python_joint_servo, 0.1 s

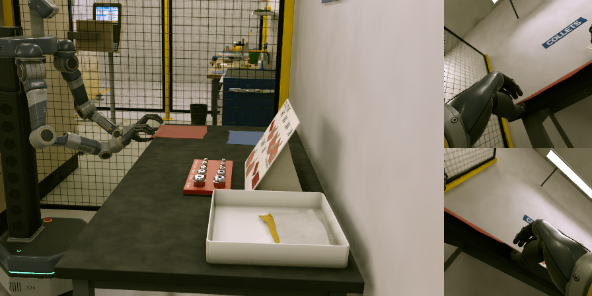R joints 46 23 -94 66 -120 -60 144, 590 -97 3, 98 8 -18, 18 2 98, 16, tips 15 31 125, 21 62 125, 4 63 125, -13 63 122, -27 65 109. L joints 53 24 -97 67 -124 -57 150, 592 122 3, 98 -10 -18, -18 1 -98, 16, tips 15 -31 124, 21 -62 125, 4 -62 125, -13 -63 122, -28 -64 109. Torso joints 536. Base. Camera 995 -2240 554, -3 96 -27, 100 4 2
right.servo_j([0.801, 0.408, -1.647, 1.156, -2.087, -1.042, 2.512])
right.gripper.move(0.016)
right.move_thumb(0.015, 0.031, 0.125)
right.move_index(0.021, 0.062, 0.125)
right.move_middle(0.004, 0.063, 0.125)
right.move_ring(-0.013, 0.063, 0.122)
right.move_little(-0.027, 0.065, 0.109)
left.servo_j([0.932, 0.418, -1.697, 1.174, -2.165, -0.996, 2.610])
left.gripper.move(0.016)
left.move_thumb(0.015, -0.031, 0.124)
left.move_index(0.021, -0.062, 0.125)
left.move_middle(0.004, -0.062, 0.125)
left.move_ring(-0.013, -0.063, 0.122)
left.move_little(-0.028, -0.064, 0.109)
torso.move(0.536)
base.move(0.000, 0.000, 0.000)

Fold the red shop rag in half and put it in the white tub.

right.servo_j([0.809, 0.407, -1.652, 1.160, -2.089, -1.041, 2.512])
right.move_thumb(0.015, 0.032, 0.125)
right.move_index(0.021, 0.063, 0.125)
right.move_middle(0.004, 0.062, 0.126)
right.move_ring(-0.012, 0.063, 0.122)
right.move_little(-0.028, 0.065, 0.109)
left.servo_j([0.940, 0.418, -1.703, 1.177, -2.167, -0.995, 2.611])
left.move_thumb(0.015, -0.031, 0.125)
left.move_index(0.021, -0.063, 0.126)
left.move_middle(0.004, -0.063, 0.126)
